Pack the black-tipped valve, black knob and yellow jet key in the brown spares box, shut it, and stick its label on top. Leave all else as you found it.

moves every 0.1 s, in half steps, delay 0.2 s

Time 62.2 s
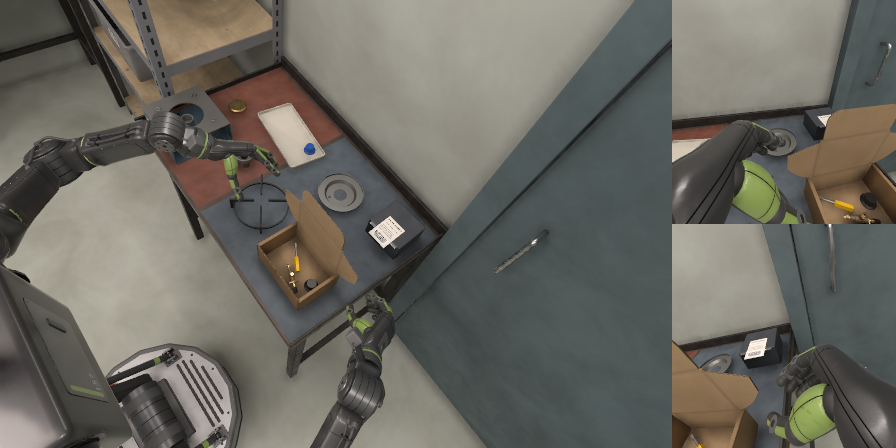C560 R542712313468562572591500541033t515523624i521571625m504571625r488569622l472572609e498709209 L478693380548577459427510433090t515505624i521401626m504398625r487398622l472398604e366692381

R494486531t500506499i500497499 L532546551478492494500t499489500i500509500m500512500r500511500l500515502
R490494515t500497501i500501500m500499500 L529528523486494495500t500489500i500510500m500512500r500512500l500514501
L526510495495496497500t500490500i500510500m500512500r500512500l500511500
Rt500496501 L516502490t500491500i500511500m500512500r500512500l500510499
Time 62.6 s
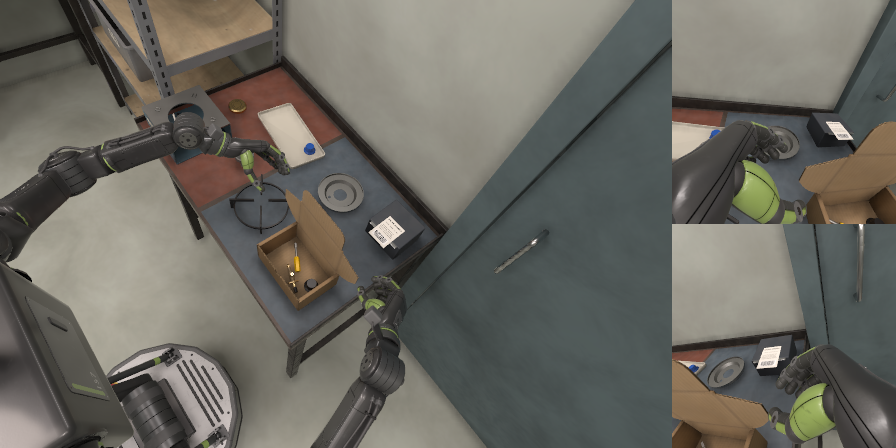C560 R545707323460562568586501551023t515529624i521566625m504568625r488568622l472570609e503705219 L486705392556563447430501428058t515489625i521414626m504416626r487414622l472414610e372697378

Lt500492500i500512500m500506500r500510500l500504500
L498498499500500500500t500497500i500507500m500505500l500504500
L498498499m500501500r500503500l500502500
R496498501t500501500r500498500l500498500 Lt501496499i500504499m500503499r500503500l500504500
